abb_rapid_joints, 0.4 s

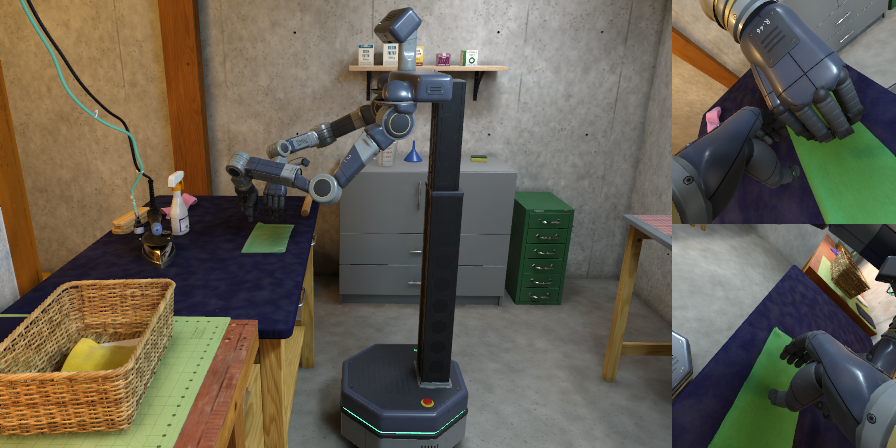R joints 20 65 -88 75 89 -56 -42, 468 51 948, 0 -1 -100, 0 100 -1, 50, tips 15 14 124, 21 79 125, 4 80 126, -12 80 122, -27 82 110. L joints 11 50 -31 53 59 -89 -74, 566 73 947, 1 1 -100, 0 100 1, 50, tips 15 -14 124, 21 -79 125, 4 -79 125, -13 -80 122, -27 -81 109. Torso joints 678. Base. Camera 218 1842 1511, 3 -95 -32, -100 -3 0
T_ROB_R: MoveAbsJ [19.6,65.2,-88.1,75.3,88.9,-56.3,-41.6], vmax, fine, tool0;
T_ROB_R: g_MoveTo 50.4;
T_ROB_R: Set_thumb [15.1,14.1,124.1];
T_ROB_R: Set_index [21.1,79.4,125.2];
T_ROB_R: Set_middle [3.9,79.7,125.6];
T_ROB_R: Set_ring [-12.1,80.2,121.9];
T_ROB_R: Set_little [-27.1,82.2,109.7];
T_ROB_L: MoveAbsJ [11.1,50.3,-31.0,53.5,58.8,-88.7,-74.3], vmax, fine, tool0;
T_ROB_L: g_MoveTo 49.6;
T_ROB_L: Set_thumb [15.1,-14.5,124.2];
T_ROB_L: Set_index [21.2,-79.1,125.4];
T_ROB_L: Set_middle [3.7,-79.0,125.4];
T_ROB_L: Set_ring [-12.8,-80.1,121.5];
T_ROB_L: Set_little [-27.2,-81.3,109.4];
Set_torso [678.4];
Set_base [0.0,0.0,0.0];

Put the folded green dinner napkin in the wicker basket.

T_ROB_R: MoveAbsJ [18.6,62.5,-89.1,73.8,87.1,-54.2,-42.3], vmax, fine, tool0;
T_ROB_R: g_MoveTo 50.6;
T_ROB_R: Set_thumb [14.9,14.4,124.1];
T_ROB_R: Set_index [21.0,79.1,125.2];
T_ROB_R: Set_middle [3.9,79.8,125.5];
T_ROB_R: Set_ring [-12.0,79.5,121.9];
T_ROB_R: Set_little [-27.1,81.4,109.7];
T_ROB_L: MoveAbsJ [10.1,48.1,-31.3,52.8,58.0,-86.0,-75.1], vmax, fine, tool0;
T_ROB_L: g_MoveTo 50.0;
T_ROB_L: Set_thumb [14.6,-14.1,124.2];
T_ROB_L: Set_index [21.2,-78.7,125.4];
T_ROB_L: Set_middle [3.7,-78.8,125.4];
T_ROB_L: Set_ring [-12.7,-80.3,121.5];
T_ROB_L: Set_little [-27.2,-80.9,109.4];
